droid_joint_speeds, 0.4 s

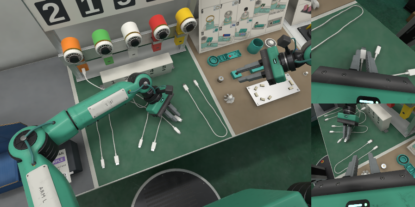R joints 88 91 -85 122 -53 56 -49, 471 -330 180, 26 72 -64, 94 -35 0, 27. L joints 76 19 -93 91 -54 68 -80, 449 -92 22, -59 -50 -64, -65 76 0, 15. Torso joints 538. Base. Camera 253 84 766, 34 -15 -93, -34 -94 3

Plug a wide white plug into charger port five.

[0.00, 0.00, 0.00, 0.00, 0.00, 0.00, 0.00, 0.76, 0.11, 0.20, 0.00, 0.33, -0.12, -0.45, 0.58, 1.00, 0.000, 0.000, 0.000, 0.000]
